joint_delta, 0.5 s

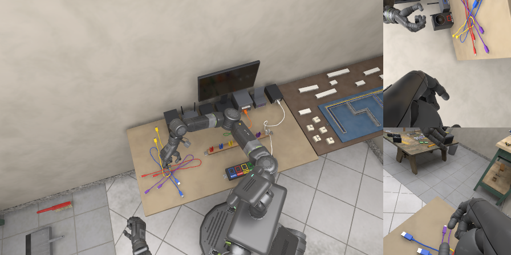R joints 83 41 -63 95 106 -76 -3, 468 -85 204, -30 16 -94, 48 88 0, 13, tips 18 27 106, 17 67 108, 6 43 74, -10 40 66, -22 39 59. L joints 81 80 -71 122 83 -31 -60, 513 272 228, 84 7 -53, -9 100 0, 29, tips 15 -16 125, 15 -77 125, 7 -44 74, -10 -40 66, -21 -39 59. Torso joints 249. Base. Camera 140 273 1461, 24 -42 -88, -90 -43 -4

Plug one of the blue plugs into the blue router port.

R500498500497499500499500t500499501i500500500m500500500r500501500l500500499 L500498499497501500498499t500500500i500500500m500500500r500500500l500500500 B505505514
